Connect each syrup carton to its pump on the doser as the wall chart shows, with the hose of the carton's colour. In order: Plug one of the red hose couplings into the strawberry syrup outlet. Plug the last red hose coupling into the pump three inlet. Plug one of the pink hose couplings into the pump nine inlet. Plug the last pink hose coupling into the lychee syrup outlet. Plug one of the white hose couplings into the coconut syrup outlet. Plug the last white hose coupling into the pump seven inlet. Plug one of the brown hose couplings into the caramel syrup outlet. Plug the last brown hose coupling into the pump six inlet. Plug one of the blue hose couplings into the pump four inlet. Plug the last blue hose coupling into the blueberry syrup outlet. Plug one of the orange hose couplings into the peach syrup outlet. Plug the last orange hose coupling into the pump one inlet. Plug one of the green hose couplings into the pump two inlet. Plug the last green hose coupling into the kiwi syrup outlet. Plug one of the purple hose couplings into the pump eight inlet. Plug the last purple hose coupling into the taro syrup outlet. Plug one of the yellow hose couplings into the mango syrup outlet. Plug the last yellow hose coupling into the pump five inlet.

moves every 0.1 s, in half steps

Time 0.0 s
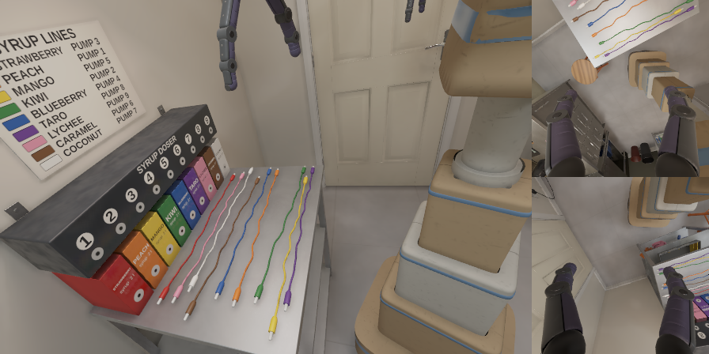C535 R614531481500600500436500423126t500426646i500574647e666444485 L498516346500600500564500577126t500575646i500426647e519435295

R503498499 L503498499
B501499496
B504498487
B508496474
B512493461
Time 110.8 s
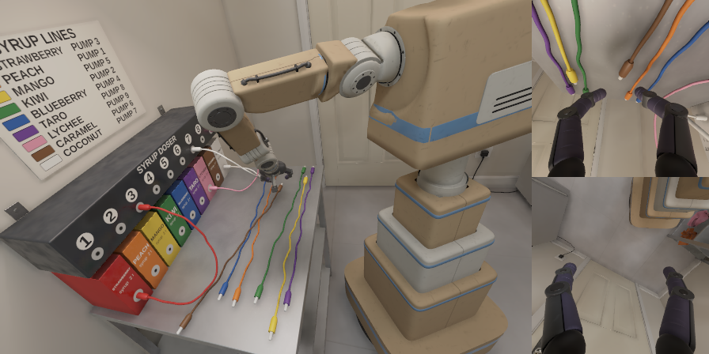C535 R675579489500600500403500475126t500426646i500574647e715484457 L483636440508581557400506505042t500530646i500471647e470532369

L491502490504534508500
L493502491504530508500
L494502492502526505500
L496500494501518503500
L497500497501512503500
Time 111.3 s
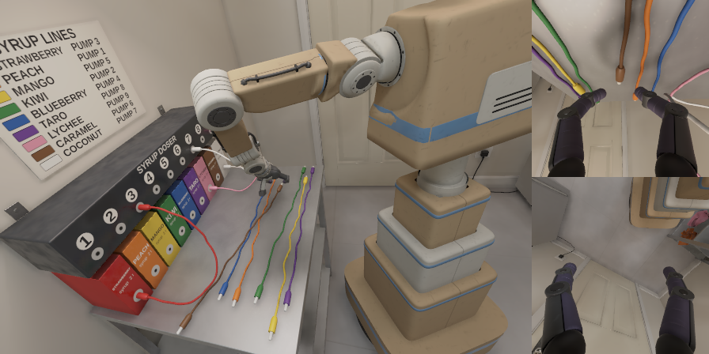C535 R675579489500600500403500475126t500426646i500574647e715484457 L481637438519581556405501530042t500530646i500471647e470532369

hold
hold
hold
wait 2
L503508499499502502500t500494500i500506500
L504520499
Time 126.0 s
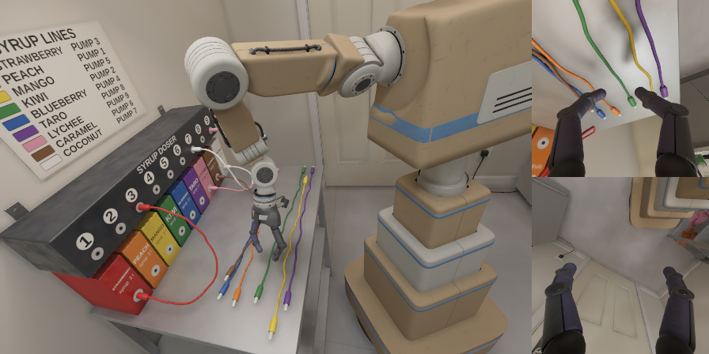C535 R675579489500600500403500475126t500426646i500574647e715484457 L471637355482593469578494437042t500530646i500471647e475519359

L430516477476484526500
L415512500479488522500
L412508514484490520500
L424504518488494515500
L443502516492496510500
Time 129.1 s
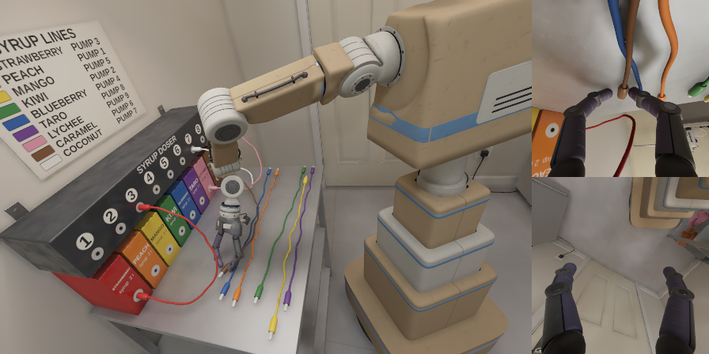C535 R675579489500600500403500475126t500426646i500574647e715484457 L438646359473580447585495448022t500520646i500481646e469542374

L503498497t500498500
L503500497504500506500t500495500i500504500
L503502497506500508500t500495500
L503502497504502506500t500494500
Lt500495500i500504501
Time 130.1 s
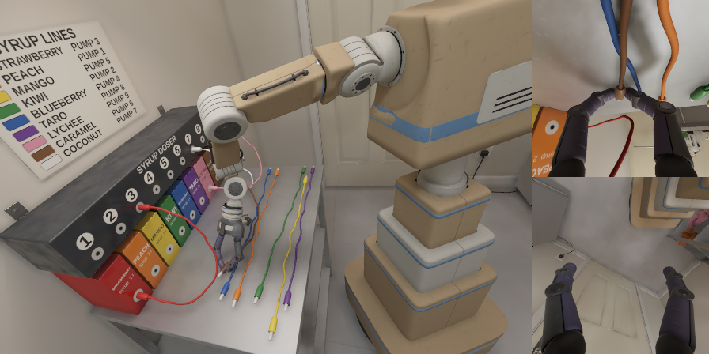C535 R675579489500600500403500475126t500426646i500574647e715484457 L438647358469580449585500447010t500513645i500486646e469541373

L502498501t500484493
L502496501
L502492501t500487495i500518492
L502488501t500492497i500511495
L503484499t500494498i500509497
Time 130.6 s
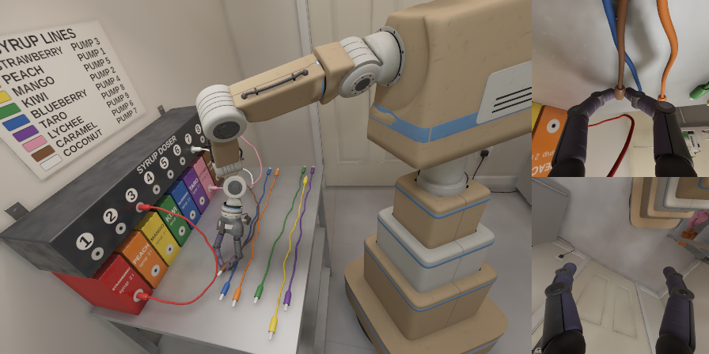C535 R675579489500600500403500475126t500426646i500574647e715484457 L438646359469581450585500447010t500513646i500486646e469540372

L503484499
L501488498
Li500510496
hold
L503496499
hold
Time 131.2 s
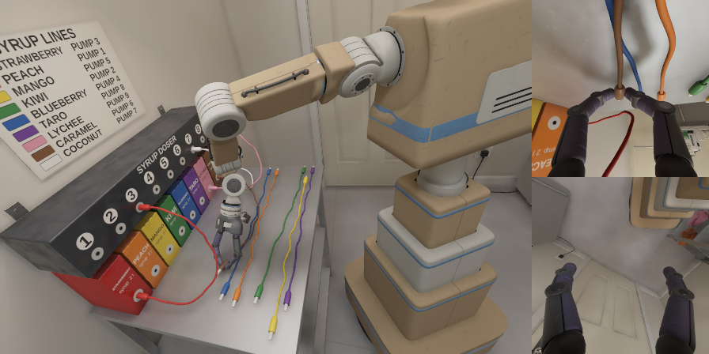C535 R675579489500600500403500475126t500426646i500574647e715484457 L438644358469581450585500447011t500513646i500485646e469539372

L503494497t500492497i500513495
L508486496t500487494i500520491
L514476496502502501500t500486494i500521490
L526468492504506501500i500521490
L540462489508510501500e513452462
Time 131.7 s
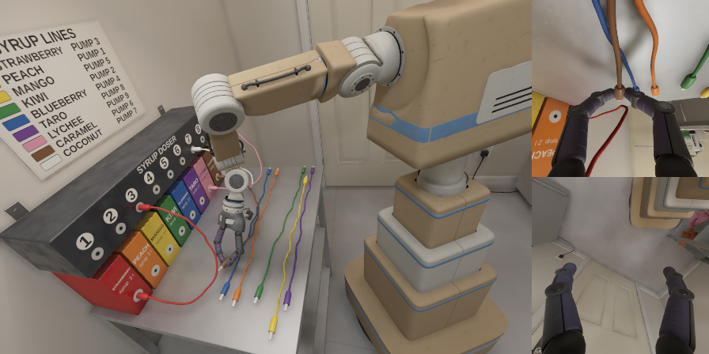C535 R675579489500600500403500475126t500426646i500574647e715484457 L442639357467581452583501445010t500512645i500486646e470534369

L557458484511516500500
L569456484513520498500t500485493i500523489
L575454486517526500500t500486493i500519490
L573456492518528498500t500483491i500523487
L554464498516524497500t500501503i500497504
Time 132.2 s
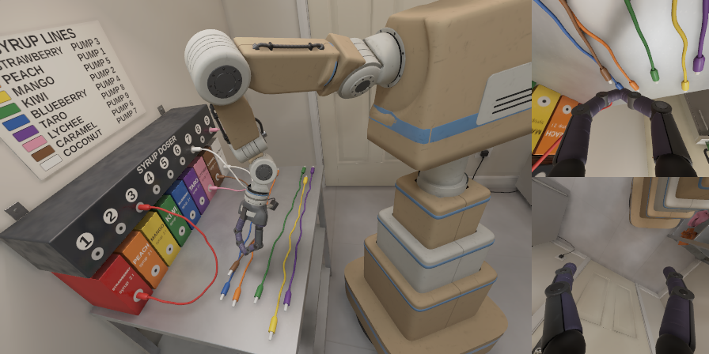C535 R675579489500600500403500475126t500426646i500574647e715485457 L459628355459587471570509429000t500505643i500495643e478516357

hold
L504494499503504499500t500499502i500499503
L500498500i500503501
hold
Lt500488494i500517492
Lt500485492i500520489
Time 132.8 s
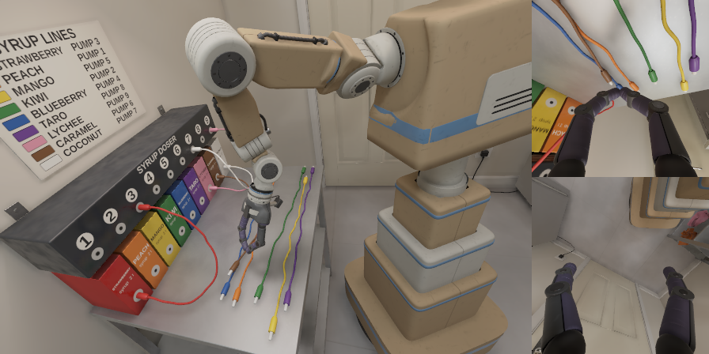C535 R675579489500600500403500475126t500426646i500574647e715485457 L460627356459587475567510427000t500506646i500494647e481512354

L498500499499498502500t500491495i500513492
L492504499497494501500t500507499i500496498
L480514502494488500500t500522500i500480500
L467522503489484500500t500524501i500476502
L461530503487480502500
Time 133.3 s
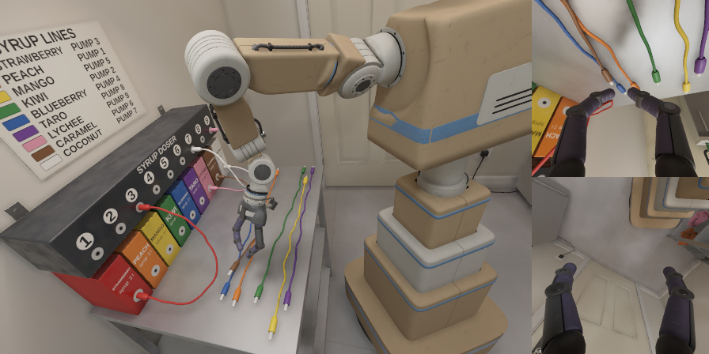C535 R675579489500600500403500475126t500426646i500574647e715485457 L456630356461586468573508432027t500523646i500480646e476517359

L456536504487476502500t500507500
L459536502487478502500i500497500
L465532503487480502500
L474524501489484500500t500499500i500501499
L483516500493490502500
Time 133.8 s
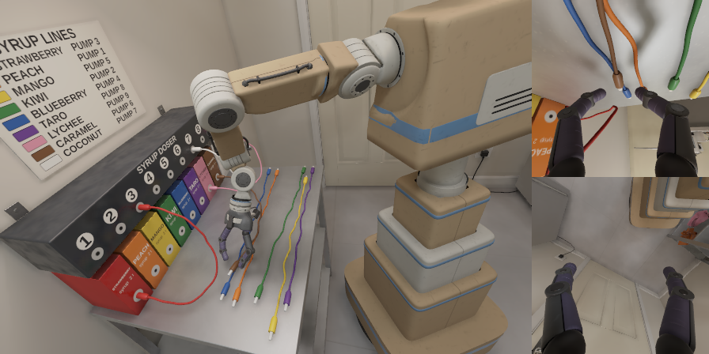C535 R675579489500600500403500475126t500426646i500574647e715485457 L446640357468582452584501446043t500530646i500471647e470533368

L489508500
L496502501497498501500
hold
hold
hold
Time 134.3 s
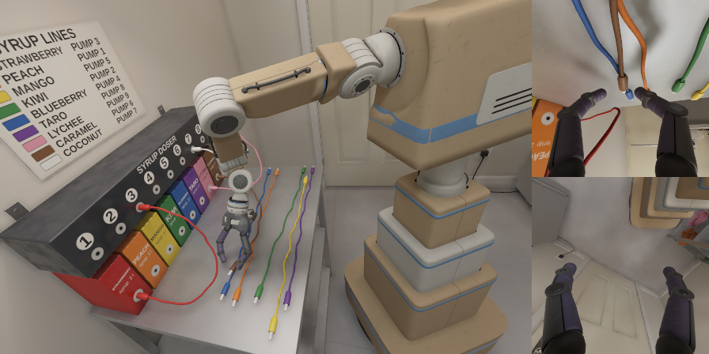C535 R675579489500600500403500475126t500426646i500574647e715485457 L444641357469580449585500448041t500529646i500472646e469536370

L508502501t500495500i500504500
L511508504
L511510504t500495500i500504500
L509510503t500495500i500504500
L508508501t500495500i500504500
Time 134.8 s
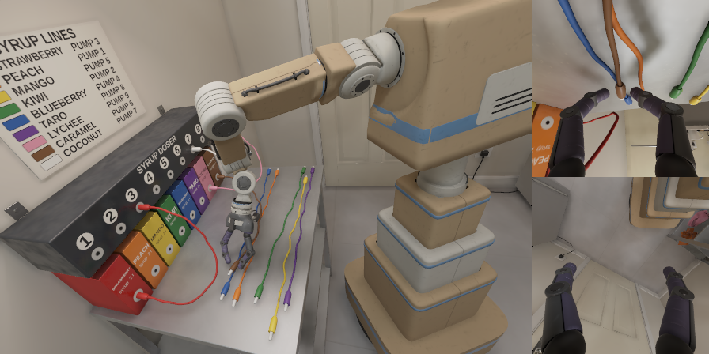C535 R675579489500600500403500475126t500426646i500574647e715485457 L446644358469580449585500448030t500523646i500476646e469538371

L504504499502500501500t500495500i500504500
L503502499t500495500i500504500
L503500499t500495500i500504500
L503502499t500495500i500504500
L503504499t500495500i500504500
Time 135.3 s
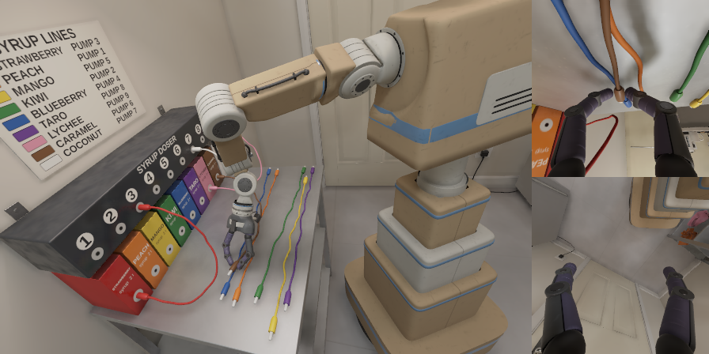C535 R675579489500600500403500475126t500426646i500574647e715485457 L446645358469581450585501448015t500514646i500482646e469539371

Lt500495500i500504500
Lt500499500i500500501
Lt500495498i500509497
Lt500489495i500518492
Lt500485492i500524488
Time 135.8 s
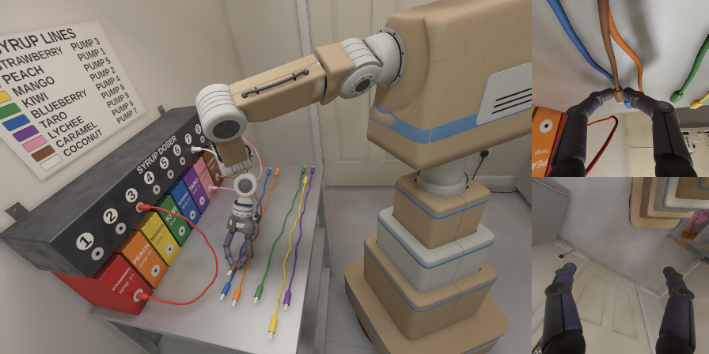C535 R675579489500600500403500475126t500426646i500574647e715485457 L446646358469581450585501448011t500511646i500484646e469540372

Li500523489
Lt500485493i500523490
L503494499
L503490499
L503486499
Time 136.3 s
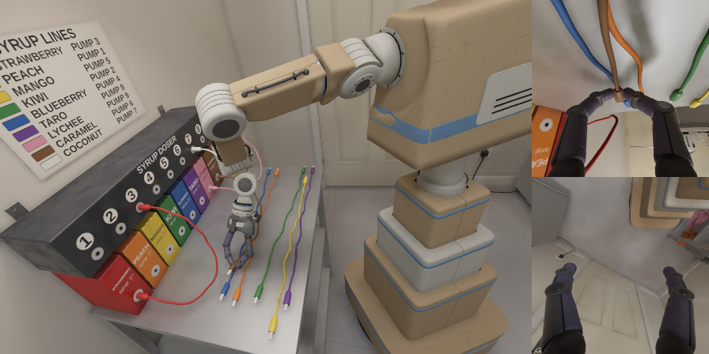C535 R675579489500600500403500475126t500426646i500574647e715485457 L446645358469581450585501448010t500511645i500484646e469539371

L503484499
L502486501
hold
hold
L501496496
hold
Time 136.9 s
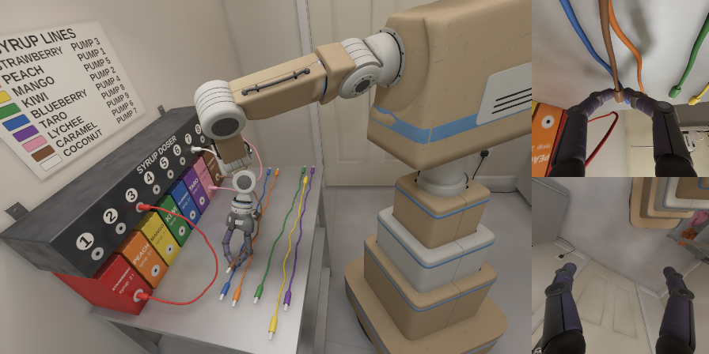C535 R675579489500600500403500475126t500426646i500574647e715485457 L446643358469581450585501448010t500511645i500484646e469537371

L505490498500502500500t500478488i500534481
L511480500503504499500t500472483i500542472
L518472502506508500500t500471482i500543471
L529466502511514500500
L541466504517520500500
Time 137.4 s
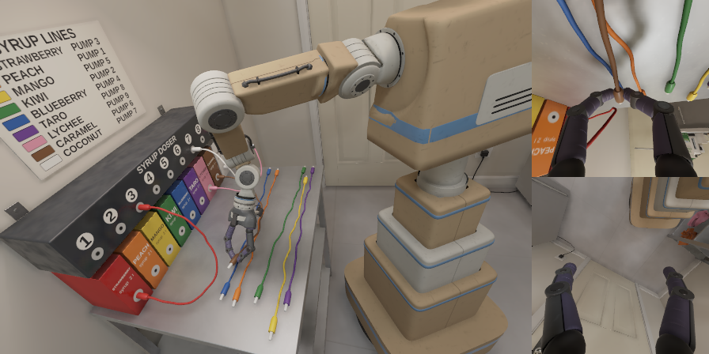C535 R675579489500600500403500475126t500426646i500574647e715485457 L450638359466583455582503443009t500510645i500485646e470531367

L549466507522526499500
L550466509522530497500
L545466510521532495500e541430451
L538460511520532492500
L529454514518534491500
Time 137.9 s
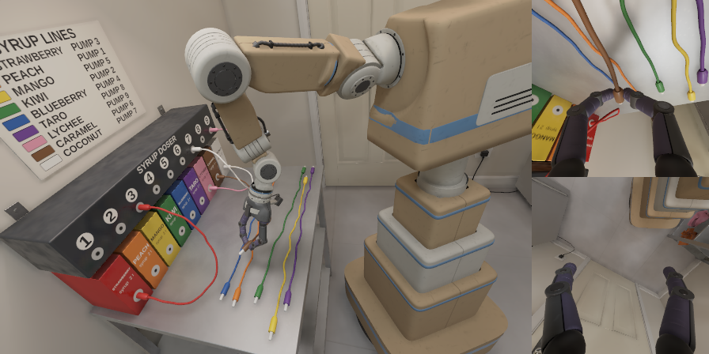C535 R675579489500600500403500475126t500426646i500574647e715485456 L461630362460590480565512425008t500510645i500485646e479513356

L514448522513536492500
L499446534508538494500
L480444546500538494500
L459440558493538495500
L446442564488534498500
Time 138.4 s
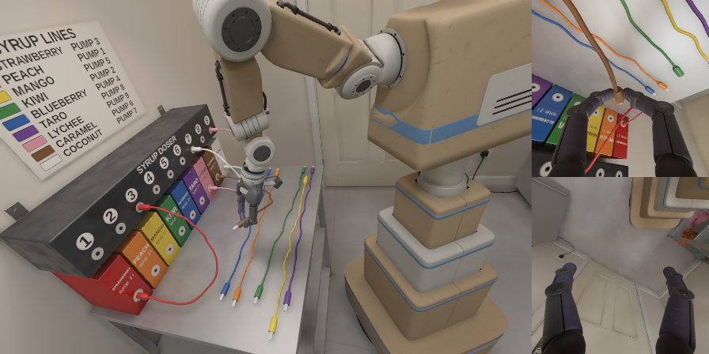C535 R675579489500600500403500475126t500426646i500574647e715485457 L458616373462592497537512408008t500510645i500485646e489499353

L439444572485532501500
L440446574482532504500
L441446577482530509500
L446444581483532511500
L452446583485532512500
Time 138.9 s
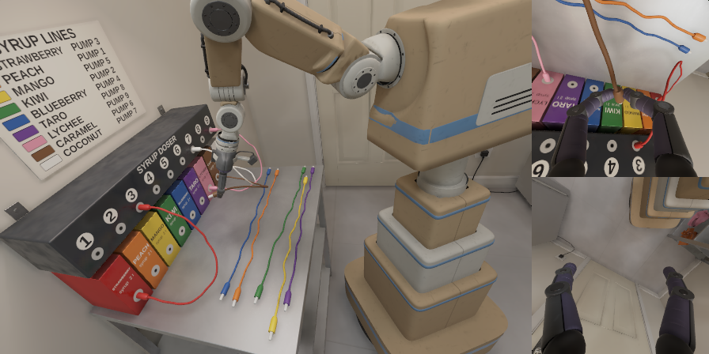C535 R675579489500600500403500475126t500426646i500574647e715485456 L443603390458590494512499401008t500510645i500485646e485494367

L457450585487532512500
L461454586487534512500
L461462588488534515500
L459474585493532514500e485506554
L462486571496526511500
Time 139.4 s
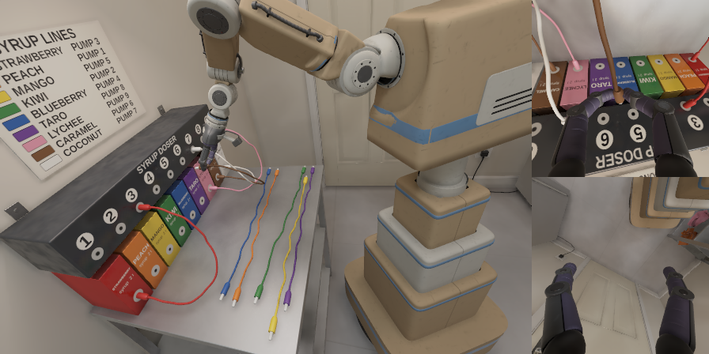C535 R675579489500600500403500475126t500426646i500574647e715485456 L430592416446584498480485403008t500510645i500485646e482493381

L464492555497520508500
L468496536500512506500
L479498518
L488498509501502503500
L495496502500502500500
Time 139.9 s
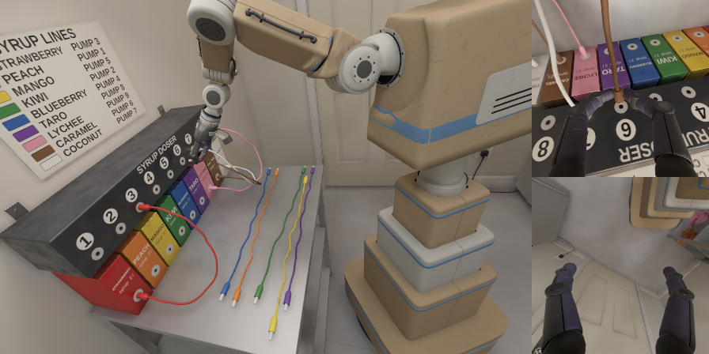C535 R675579489500600500403500475126t500426646i500574647e715485456 L422591425442582502471482406008t500510645i500485646e479496386

hold
hold
hold
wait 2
L491498501
L480498503
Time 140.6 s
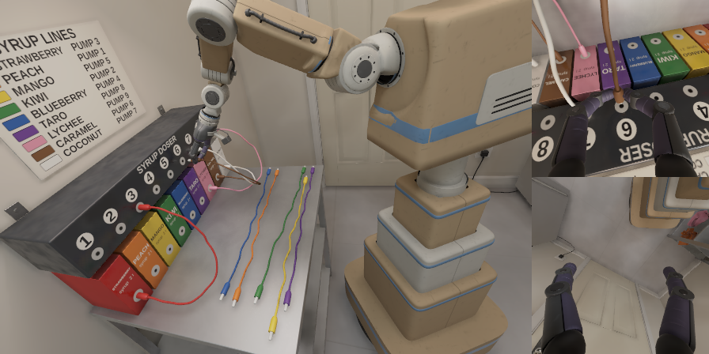C535 R675579489500600500403500475126t500426646i500574647e715485456 L421591425443582502471482406008t500510645i500485646e479497387

L477498505
L482496504
L484496503t500472483i500543470
L482494502
L484496503
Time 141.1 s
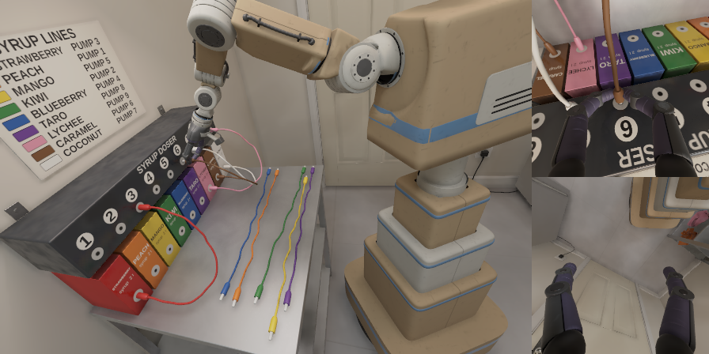C535 R675579489500600500403500475126t500426646i500574647e715485456 L415591427443582502471482406008t500510645i500485646e477499388

L486496504
L486496504
L489496502
L489496502
L489496502
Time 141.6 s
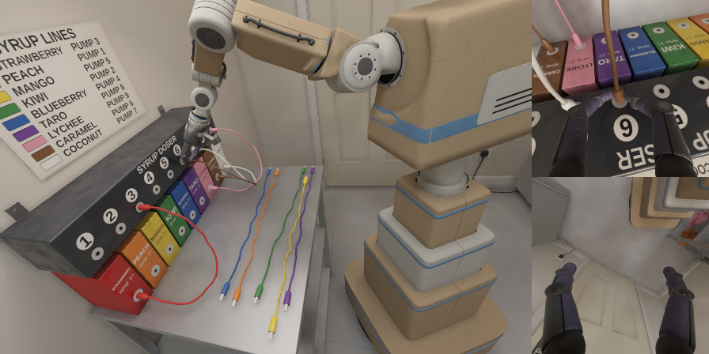C535 R676579489500600500403500475126t500426646i500574647e715485457 L413591427443582502471482406008t500510645i500485646e477500389

L484496503
L479496505
L475496506
L475498506t500471482i500542472
L476496507
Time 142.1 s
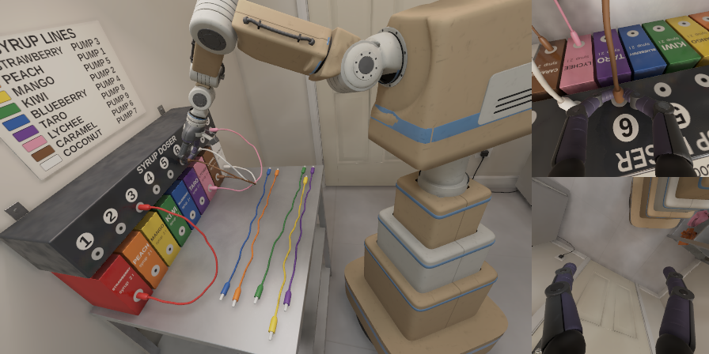C535 R676579489500600500403500475126t500426646i500574647e715485457 L412591428444583502470482406008t500510644i500485645e476501390

L478496507
L486496504
L493496502
L500496500
L505496498
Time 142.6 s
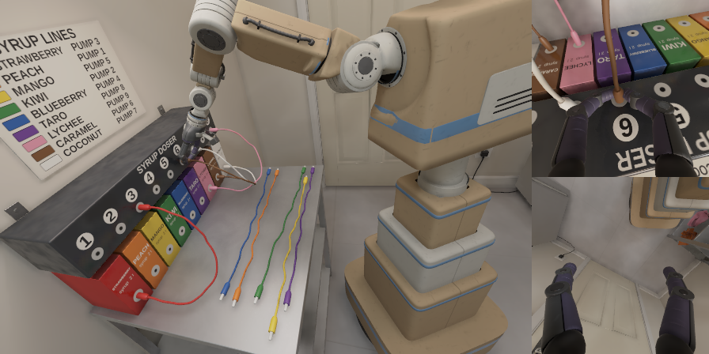C535 R676579489500600500403500475126t500426646i500574647e715485457 L412591427443582502471482406008t500510644i500485646e476501390

L505496498
hold
L504496499
hold
Lt500478488i500534481
Lt500492497i500513496
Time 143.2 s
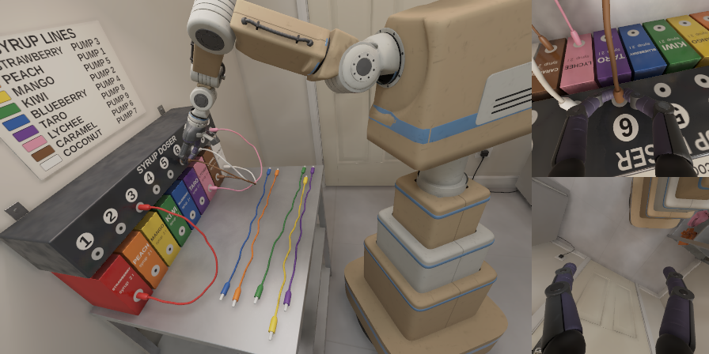C535 R675579489500600500403500475126t500426646i500574647e715485456 L412591427443582502471482406009t500510645i500485646e477500389

L507494498t500501500i500499500
L511488498t500503500i500497500
L518480496501498498500t500504499i500495499
L531466492501494498500t500516500i500485500
L544458488499490496500t500516501i500489501e523464500
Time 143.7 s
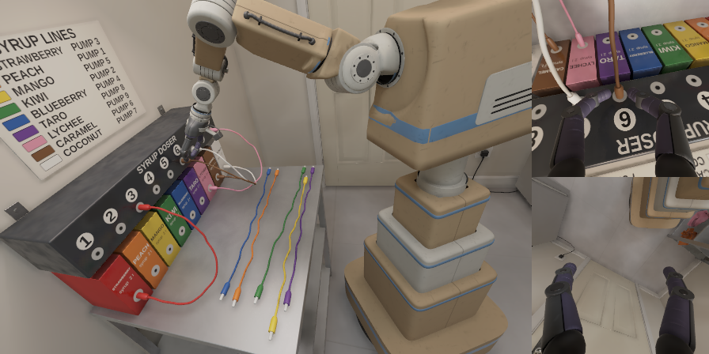C535 R675579489500600500403500475126t500426646i500574647e715485456 L417586427443582501473483405031t500522645i500475646e479497388

L562452481500484494500t500511501e530456498
L575452473501478490500i500498500e532458488
L584462460502470488500t500501500e523474472
L586478450503466486500e515486469
L578504441502464488500
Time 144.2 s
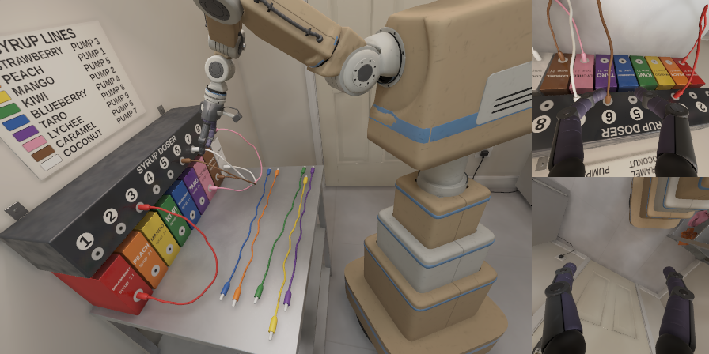C535 R675579489500600500403500475126t500426646i500574647e715485457 L437578418452587491495487401042t500529646i500471646e486489382

L566528434503462491500
L554548426505462491500
L544558422505464493500
L537564418504466495500
L532562416503466499500
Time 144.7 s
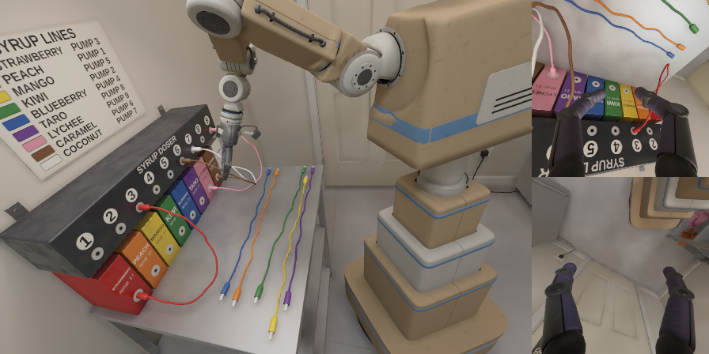C535 R675579489500600500403500475126t500426646i500574647e715485457 L450593398461590481526491404042t500529646i500471646e484493373

L529558413502468501500
L528556408501468503500
L528550408501470503500
L528546404499468504500e499510485
L526542403498468506500e498506493
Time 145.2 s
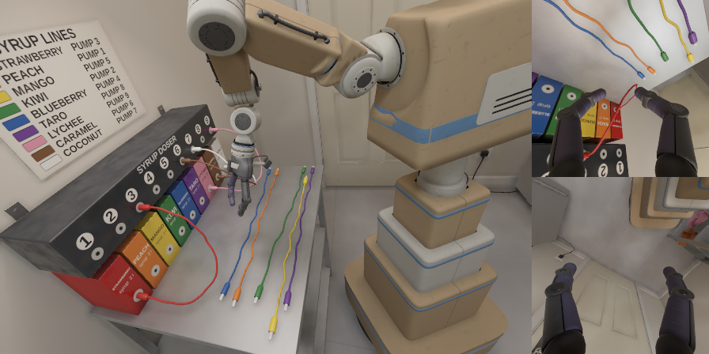C535 R675579489500600500403500475126t500426646i500574647e715485457 L457608373466589471554493416042t500529646i500471646e482498366

L524542400498468506500e497512490
L524540402498470506500
L523544400497468508500
L521548404497466509500
L516554412495466509500
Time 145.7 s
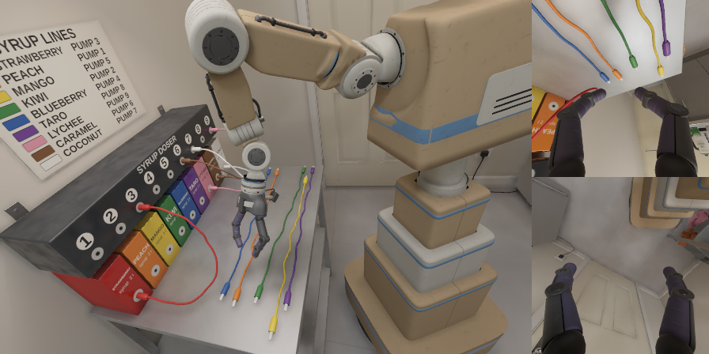C535 R675579489500600500403500475126t500426646i500574647e715485456 L463621347470586459576496436042t500529646i500471646e480505362

L507564426493466508500
L495572443493468508500
L476570471495472507500
L460562494495476507500
L440542513495482507500
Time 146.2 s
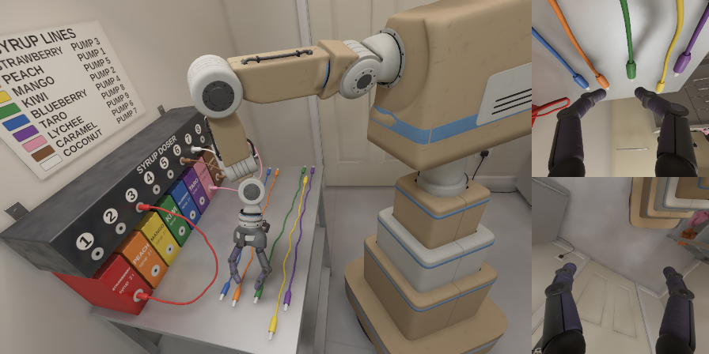C535 R675579489500600500403500475126t500426646i500574647e715485457 L457639338477582448591498458042t500529646i500471646e472524366

L427522521496490505500
L433508521499494504500
L445502517
L463498510499500502500
L476498507
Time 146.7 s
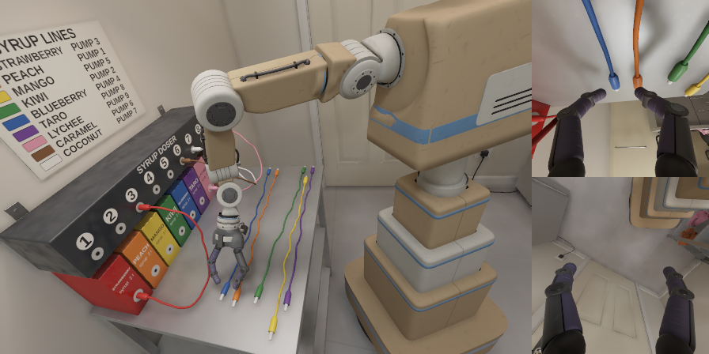C535 R675579489500600500403500475126t500426646i500574647e715485456 L442641342478581446592499461042t500529646i500471646e470532368

L489496502499500502500
L496496501
hold
hold
hold
L497506501t500496500i500505500
